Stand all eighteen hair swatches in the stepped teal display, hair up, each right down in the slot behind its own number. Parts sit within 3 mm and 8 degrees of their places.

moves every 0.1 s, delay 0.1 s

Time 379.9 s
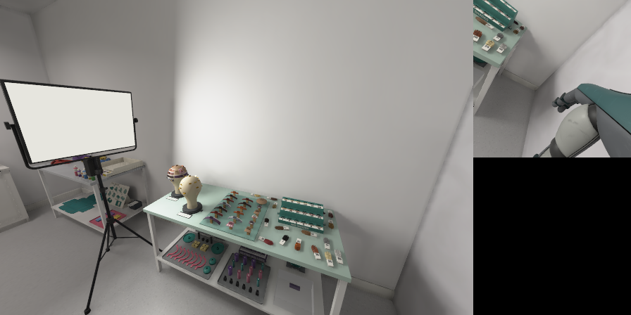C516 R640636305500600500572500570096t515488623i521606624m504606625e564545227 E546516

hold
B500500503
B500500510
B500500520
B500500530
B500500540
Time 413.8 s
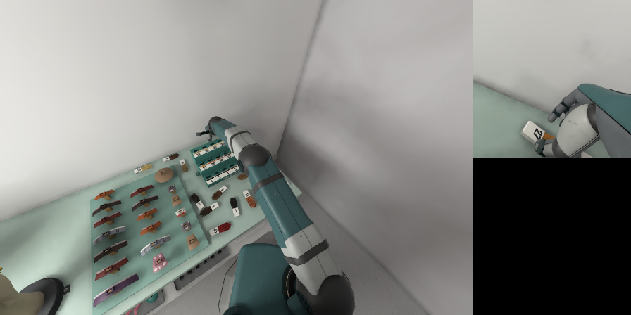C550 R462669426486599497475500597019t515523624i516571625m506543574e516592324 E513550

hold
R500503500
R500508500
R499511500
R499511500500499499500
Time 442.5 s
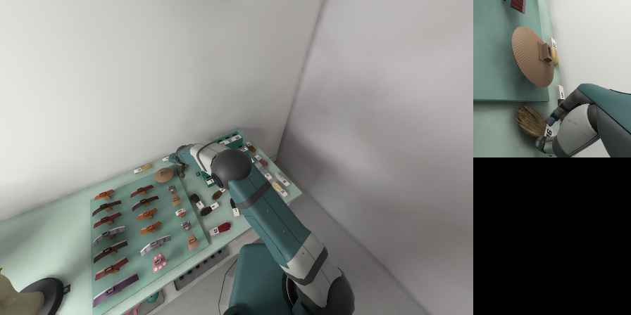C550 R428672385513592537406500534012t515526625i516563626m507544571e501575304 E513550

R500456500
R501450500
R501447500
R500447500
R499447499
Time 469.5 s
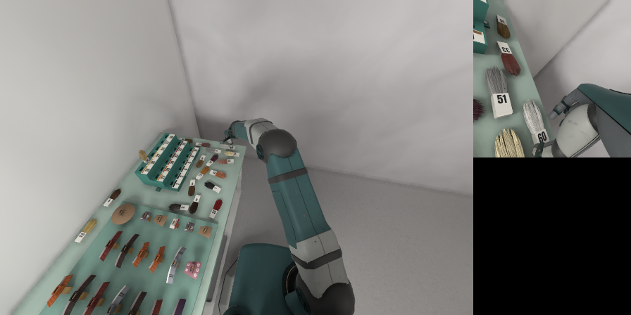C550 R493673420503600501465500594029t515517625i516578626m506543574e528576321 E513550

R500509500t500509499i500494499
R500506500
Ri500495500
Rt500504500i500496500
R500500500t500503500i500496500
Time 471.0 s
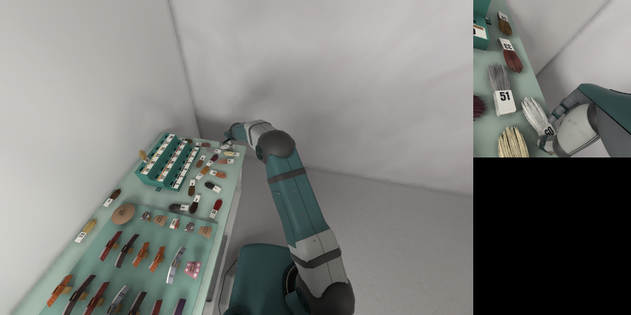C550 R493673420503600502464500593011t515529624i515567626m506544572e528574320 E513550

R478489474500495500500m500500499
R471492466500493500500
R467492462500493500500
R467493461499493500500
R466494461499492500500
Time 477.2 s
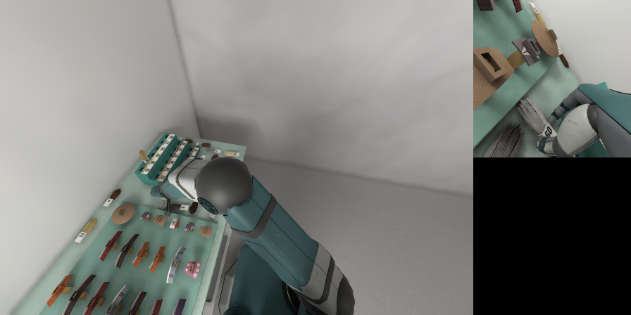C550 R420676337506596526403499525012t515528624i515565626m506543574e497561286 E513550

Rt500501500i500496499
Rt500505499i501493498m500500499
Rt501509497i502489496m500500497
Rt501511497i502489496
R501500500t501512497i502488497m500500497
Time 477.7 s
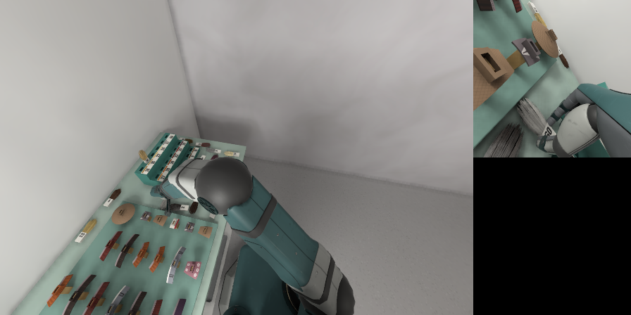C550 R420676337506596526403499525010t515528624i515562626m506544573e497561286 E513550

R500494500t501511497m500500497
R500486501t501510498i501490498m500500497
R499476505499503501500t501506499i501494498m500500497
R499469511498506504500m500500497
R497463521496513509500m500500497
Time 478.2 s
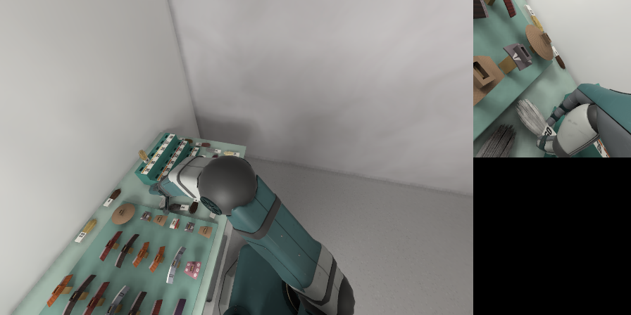C550 R420668338505597524404499527010t515528624i515562626m506544568e501557284 E513550

R497459529493520513500i501495499
R497460532491522516500i500495499
R498463530492522518500
R499468528492521518500
R499471528492520519500i501493498m500500501
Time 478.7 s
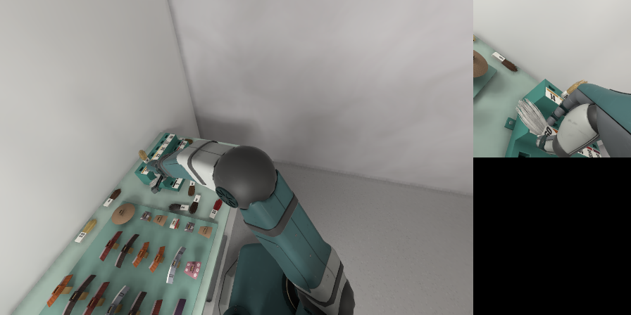C550 R418648353485598512423481561010t515528624i515563626m507544566e508553286 E513550

R498476530491520520500
R498482532491519520500
R498489534491518520500t501508498i501492498
R498495536491518521500t501509498m500501499
R497499536491517522500t501510498i501490498m500501498
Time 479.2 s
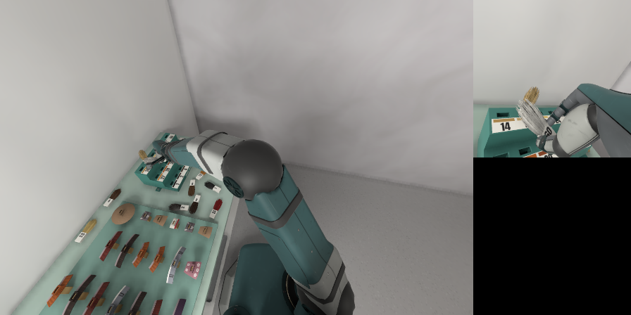C550 R415637369453588507460471587010t515528624i515563626m507544566e509556291 E513550

R497502537491516523500t501511497i502489497m500501497
R497503538491515523500t501511497i502488496
R497504539491514524500
R496506541491514524500m500500499
R496508543491513524500
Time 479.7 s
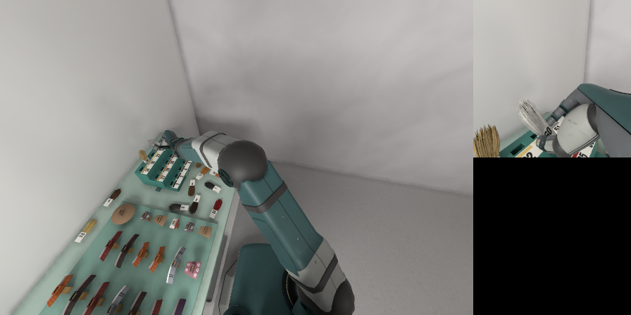C550 R411638390423562512498479598010t515528624i515562626m507545563e504568302 E513550

R495510546492511524500
R494512547493510524500
R495512545494508520500
R496510538495506515500
R498506523498503508500
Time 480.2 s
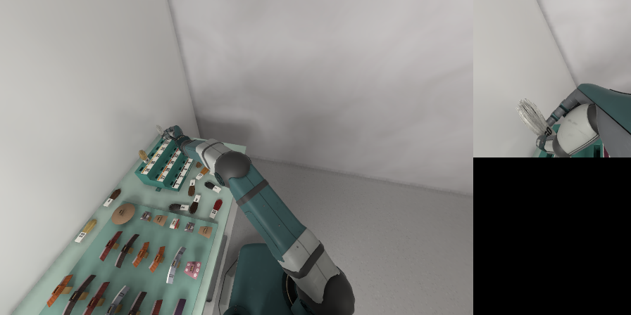C550 R407642414407530521521498598010t515528624i515562626m507545563e500593314 E513550

R501502509500501503500
Rt501510498i501491498
Rt501506499i501494499
R500500500500500500500i501495499m500500502
R500500500m500499503
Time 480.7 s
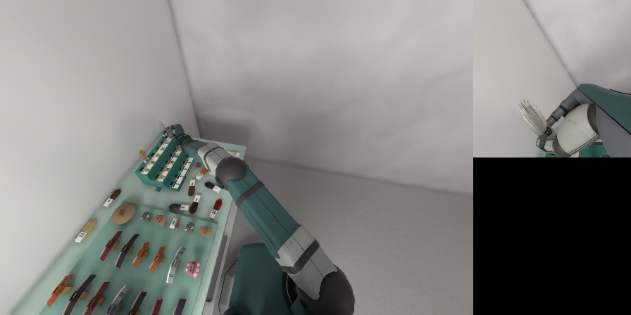C550 R407643418406525523523500597011t515528625i515563626m507545563e500596315 E513550

R500501500
R501504500m500500502
R501506500
R501507501
R500507501
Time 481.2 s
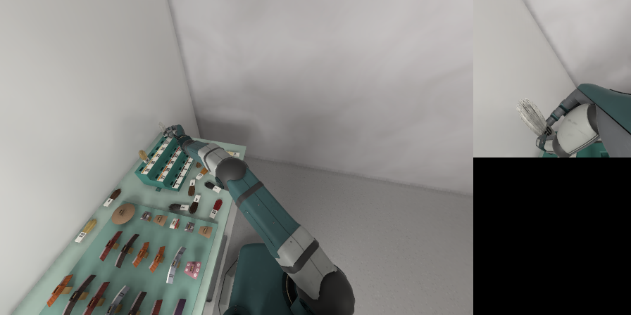C550 R407645418406525523524500597010t515528625i515563626m507544566e500598315 E513550

R500507500
R500505499
R500502500
hold
hold
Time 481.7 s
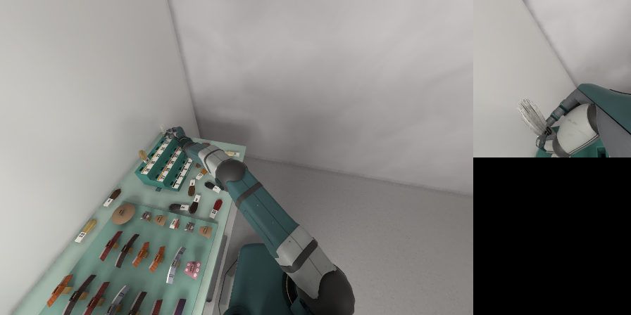C550 R407647418406525523524500597010t515528625i515563626m507544566e500599316 E513550

hold
hold
hold
R501499500
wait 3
R500502500
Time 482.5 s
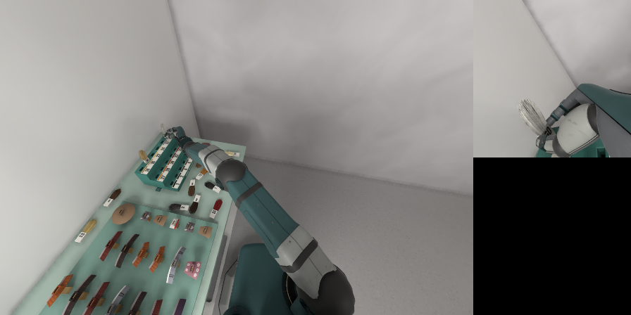C550 R407647418406525523524500597010t515528625i515563626m507544566e500599316 E513550

R500505500
R500506500
R500505500t500504499i500495499
Rt500501500i500498500
Rt500499500i500501500
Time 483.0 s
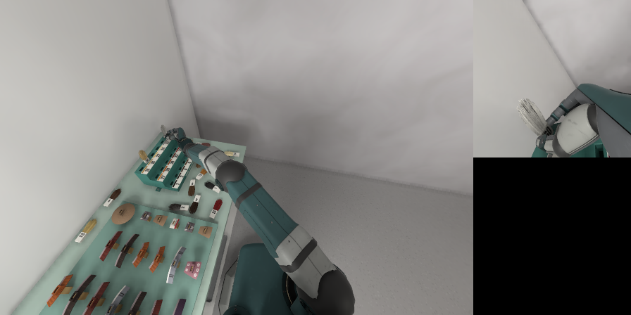C550 R407649418406525523524500597011t516528625i515564626m507544566e499601316 E513550

Rt500497500i500503500
Rt500495500i500505500
Rt500494500i500507499m500500502
Rt500498500i500504499
Rm500500502
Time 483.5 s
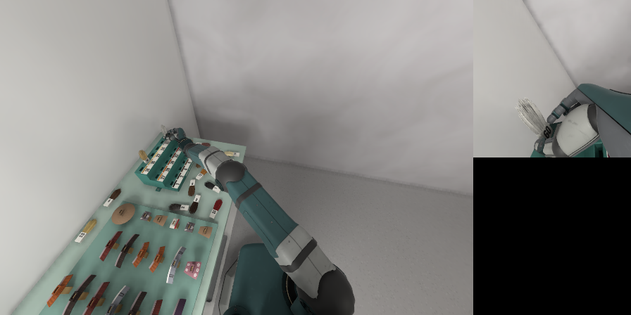C550 R407650418406525523524500597020t515522625i515570626m507544568e499601316 E513550

R502500499m499499505
R508498498500501500500m499499505
R514496497m500500502
R516494496500501500500i500499500m500500502
R515495496500501500500m500500502
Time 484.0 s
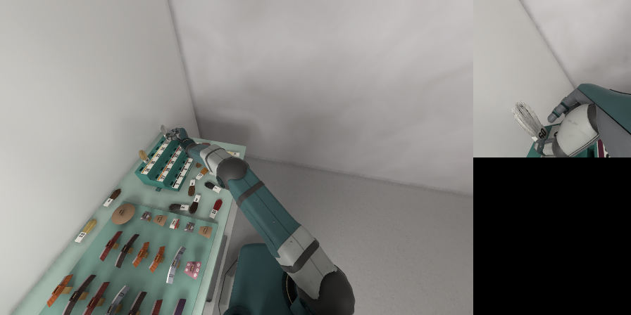C550 R412648417406525524525500597019t516523625i515571625m506544572e501595315 E513550

R510497497
hold
hold
hold
hold
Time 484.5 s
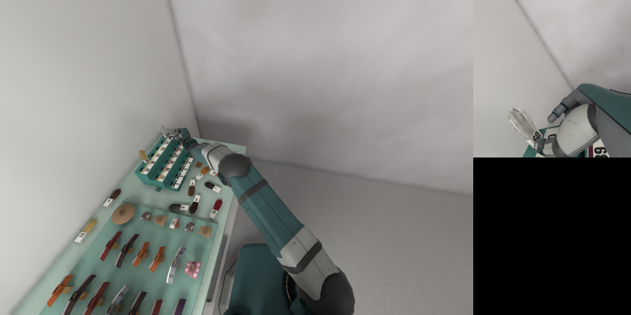C550 R414648416407525525526500597019t516523625i515570625m506543574e502592315 E513550

R515503498500501496500
R531507496501501491500t500497500i500504500
R544508495501501485500
R549510494501500479500
R552510493500499475500
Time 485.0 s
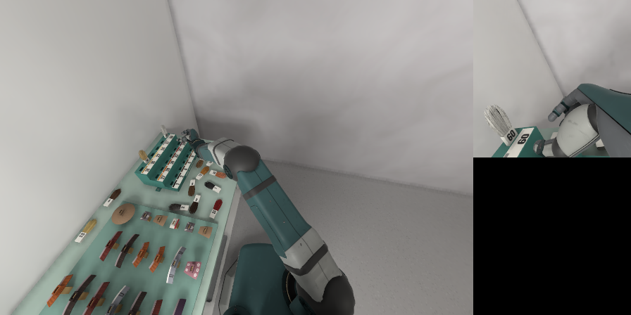C550 R432652414414544527526493596023t515521625i515574625m506543574e509580314 E513550

R553510493500497473500
R552510494499495472500
R550510495498494472500
R550510495497492472500
R551511495496491473500
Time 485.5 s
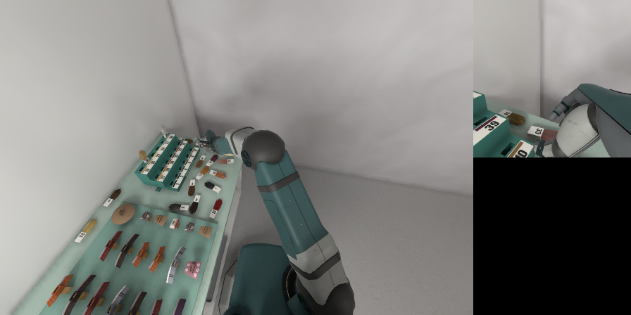C550 R461659410445581519511485598024t515520625i515574625m506543574e520567312 E513550

R553511495495491474500
R554512495494490476500
R554513495493491478500
R552513496493492482500
R546511496495495487500
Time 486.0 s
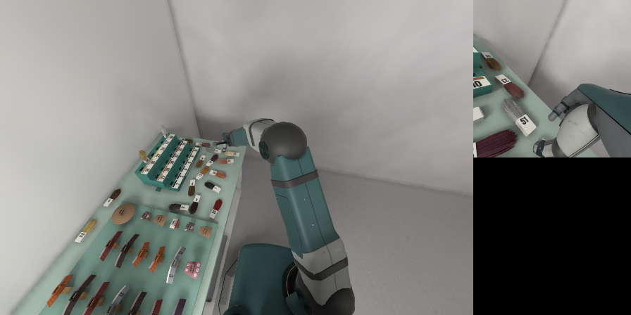C550 R490667406481598502489495599024t515520625i515574625m506543574e530562312 E513550

R537509497496497492500
R522505498498499495500
R509502500
hold
hold
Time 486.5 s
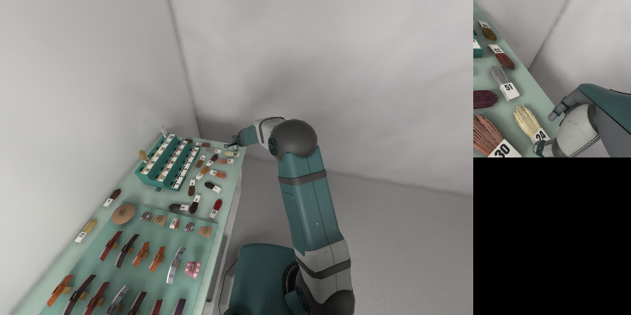C550 R501669405489599499487500599024t515520625i515574625m506543574e533561312 E513550

R500504501
R500508500
R499510500
R499511500500500500500
R499511500
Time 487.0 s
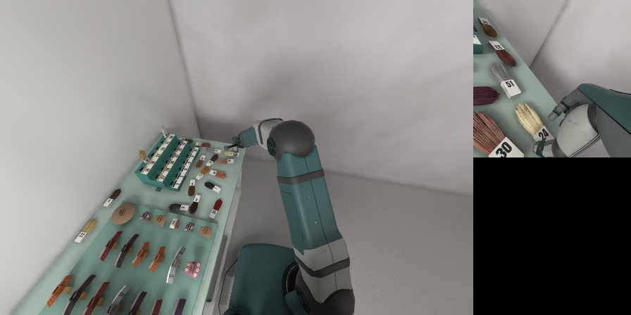C550 R501673405489599499487500599024t515520625i515574625m506543574e533564314 E513550

R500510500t500507500i500495500
hold
Rt500506500i500495500
R500500500t500506500i500495500
Rt500505500i500495500
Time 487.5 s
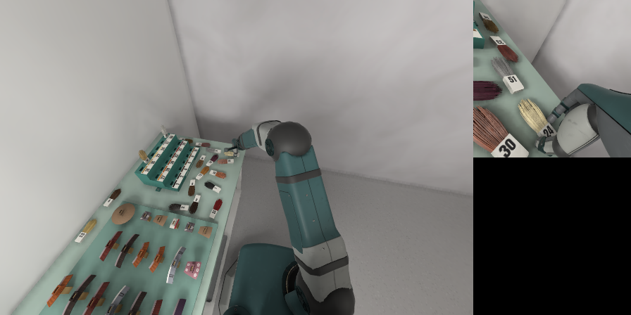C550 R500676405489599499487500599013t516528625i516568626m506543574e532565315 E513550

Rt500505500i500495500
Rt500501499i500499499
Ri500499499m500500499
R500500500500499499500
R499500501500494496500
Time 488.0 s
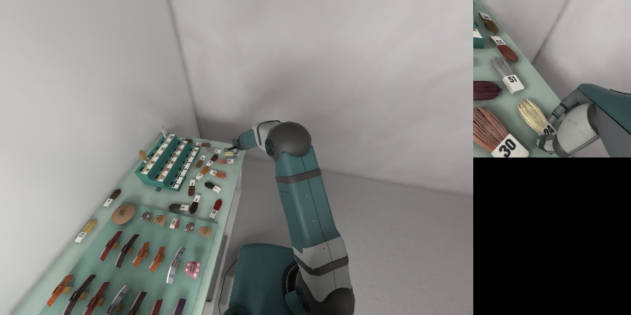C550 R501676405489599499486500599012t515529624i516567625m506543574e532565315 E513550

R497499503501489492500m500500499
R495499503503485490500
R495499503504482488500
R495500503505480487500
R495501503507479487500
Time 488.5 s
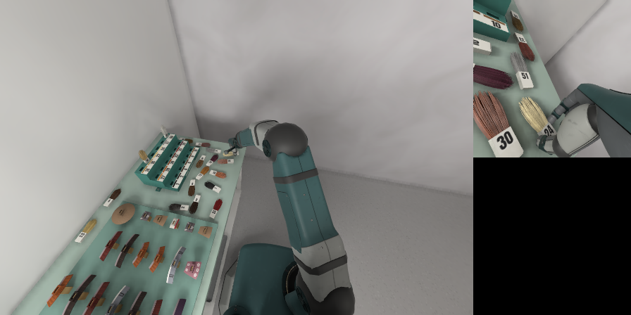C550 R499676407509600504458500591012t515529624i516567625m506544573e531567316 E513550

R495501503508480487500
R495500503509480487500
R495501502510481488500
R495501502510483489500
R496501502510485490500
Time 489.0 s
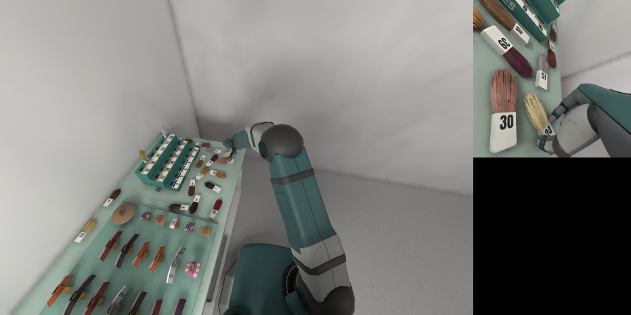C550 R497676410526593527428500570011t515529624i516567625m506544573e529567316 E513550

R497501502509488492500
R499500500505494496500t500501500
R500500500502498499500t500499500i500501500
Rt500496500i500504500
Rt500494500i500506500
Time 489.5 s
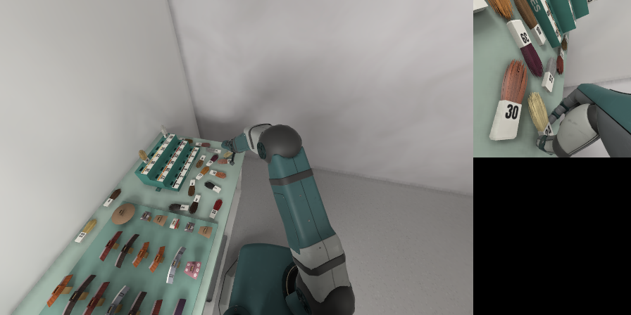C550 R497676411529588538421500561013t515527624i516568625m506544573e528567315 E513550

Rt500494500i500503500
Ri500501500m500500501
Ri500501500
R500500500499501501500t500499500
R500499501497504503500i499501500m500500501
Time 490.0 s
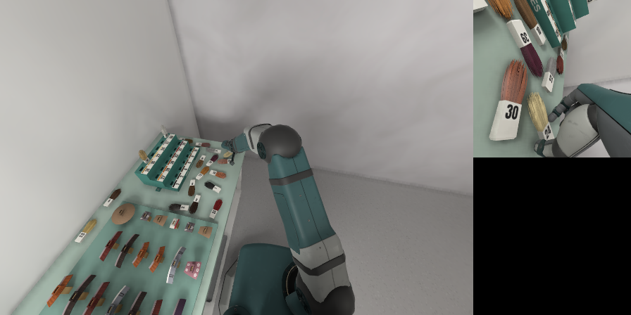C550 R497676411529588537421500562021t515522624i516572625m506543574e528567315 E513550

R500499501494508505500
R501499501492511507500
R501499502492513508500
R501499502492512508500
R501499502494510506500
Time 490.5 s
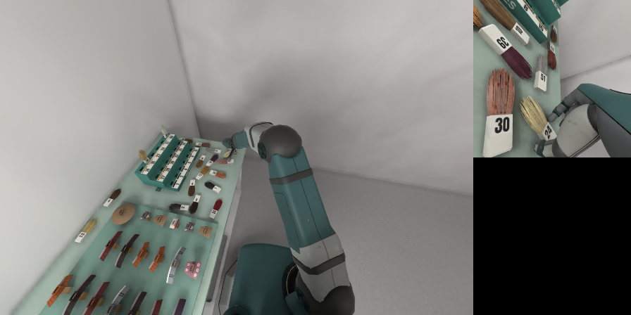C550 R496676411523595520435500576021t515522624i515573625m506543574e529568316 E513550

R501499501496506504500
hold
hold
hold
hold
R500501499502497499500
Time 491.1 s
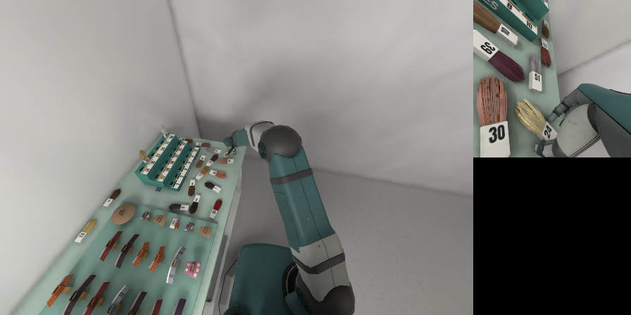C550 R497675411521597515439500579021t515522624i515573625m506543574e529569317 E513550

R499501499503495497500
R499501499503494496500
R500501499503495497500
hold
R500501500500499499500t500499500
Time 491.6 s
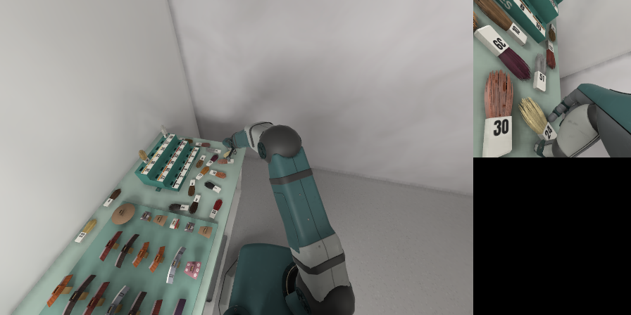C550 R497676411524595522433500574021t515522624i515573625m506543574e528568316 E513550

hold
Rt500505500i500496500
Rt500505500
Ri500496500
Rt500504500i500495500
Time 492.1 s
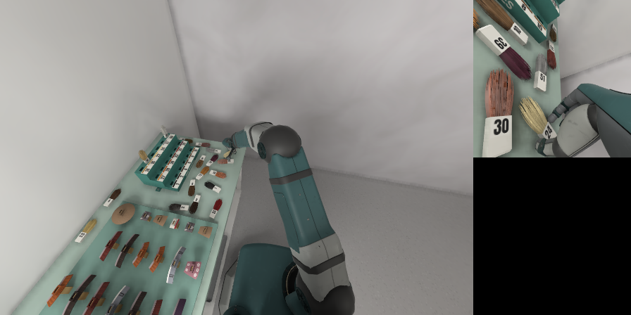C550 R496676411524595522432500574016t515525624i515570625m506543574e528569317 E513550

Rt500504500
Ri500495500
Rt500504500i500495500
Rt500504500i500494500
Rt501500500i500498500
Rt501503499i501494498m500500499
Rt501507498i502491497m500500497
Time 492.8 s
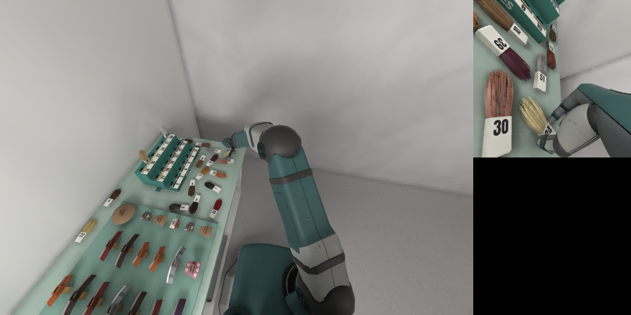C550 R496676411524595522432500574011t515529625i515566626m506543574e528569316 E513550

Rt501510497i502489497
R500497500t501510497m500500497
R500490500t501511497m500500497
R500484500t501508498i501492498m500500497
R500481500t500505499i500495499m500500497
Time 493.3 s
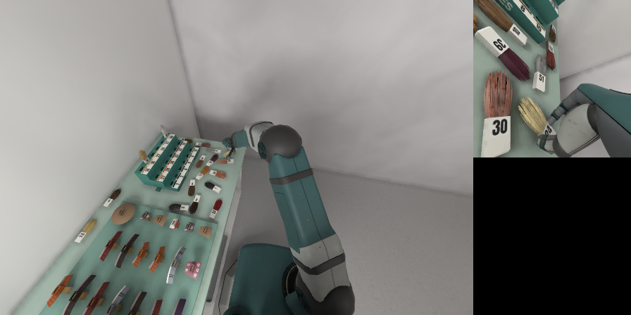C550 R496673411524595522432500574009t515530624i516564625m506544570e529567315 E513550

R500486500t500504499i500496499m500500497
R500493500
hold
hold
B499500500
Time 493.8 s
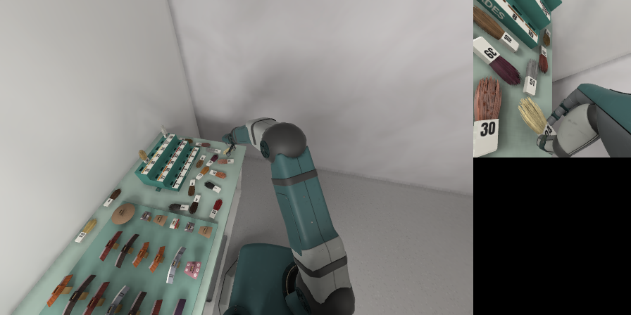C550 R496668411524595522432500574010t515529624i515565625m506544566e529565314 E513550

B490500500
B475500500
B461500501
B453500501
B453500501
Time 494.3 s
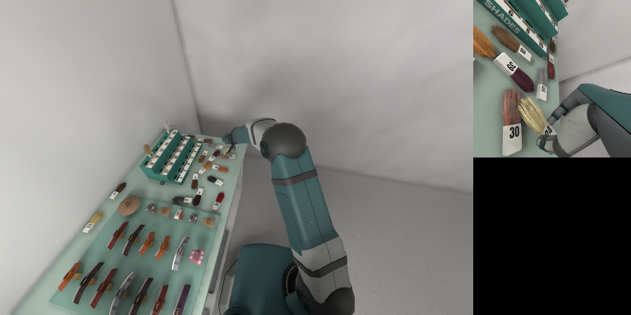C550 R496669411524595522432500574010t515529624i515565625m506544566e529565314 E513550

R501500500 B462500501
B477500501
hold
hold
hold
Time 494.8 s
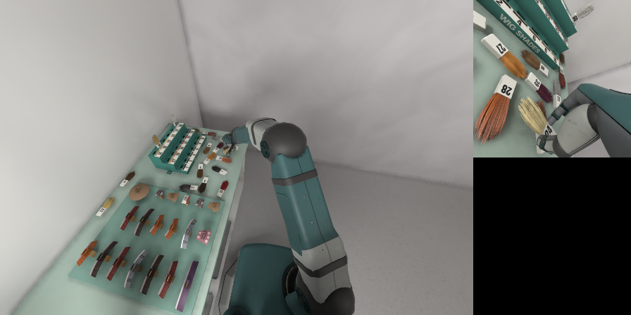C550 R497669411524595522432500574010t515529624i515565625m506544566e529565314 E513550

hold
hold
hold
R486495500500502504500
R470489501501505509500
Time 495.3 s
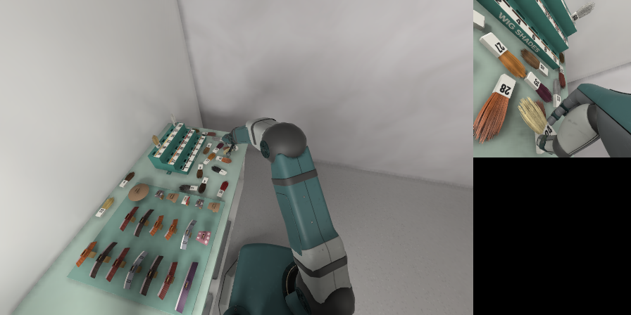C550 R494668411522595522433499574010t515529624i515565625m506544566e528565313 E513550

R459485502501509514500
R455483502501512519500i501495499m500500501
R454483501500514522500t501506499i501494499m500501500
R456484501499514523500t501507498i501493498m500501499
R459486501499514524500t501508498i501492497m500501498
